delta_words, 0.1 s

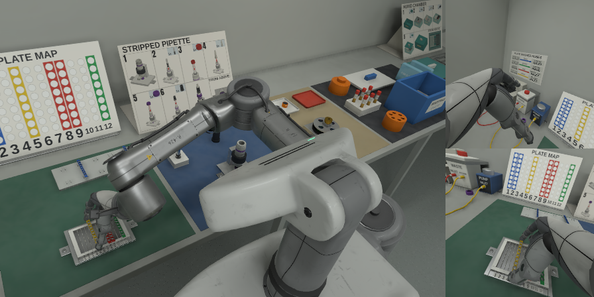R -239 724 500, -35 91 -21, -49 1 87, 53, tips 11 3 134, 17 97 136, 7 48 74, -11 45 66. L -422 374 372, -28 62 73, 95 31 9, 104, tips 9 10 133, 25 -112 135, 6 -113 135, -11 -113 131. Base. Camera 765, 7 65 76, 99 -11 0

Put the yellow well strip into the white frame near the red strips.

R down 4 tipaway 0 close 15t500504501i500496500m500500500r500500500 L right 0 B500500500
